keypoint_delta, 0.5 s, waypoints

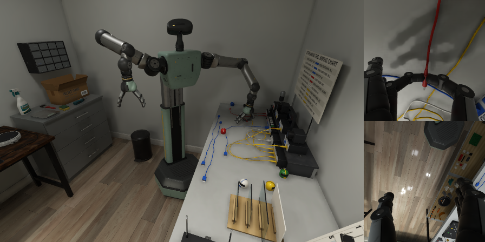R -317 397 994, 0 100 0, 100 0 8, 126, tips 0 -75 145, 23 74 147, 0 74 147, -23 74 147. L 559 734 1372, -4 100 2, 100 4 5, 1, tips 0 12 127, 23 -88 141, 0 -7 130, -23 -88 140. Base. Camera 764, -1 46 89, 100 2 0

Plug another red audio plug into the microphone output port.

R500500500500500500500500500m500500500r500500500 L500493500495499500504500500t500480485i500509504m500531471r500509504 B500500500
